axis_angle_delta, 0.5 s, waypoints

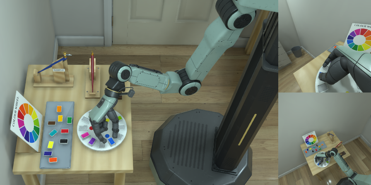R 457 378 54, -37 42 -83, 78 63 -3, 12, tips 20 34 149, 20 79 150, 8 51 87, -13 48 78. Camera 279 1141 1460, 6 -58 -81, -98 -18 6

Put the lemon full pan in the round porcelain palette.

position: 19.4 4.1 -0.1; rotation: 0.02 -0.05 -1.00 31.8; gripper: 1.2; thumb: 0.0 -0.1 0.0; index: 0.0 0.0 0.0; middle: 0.0 0.0 0.2; ring: 0.0 0.0 0.1
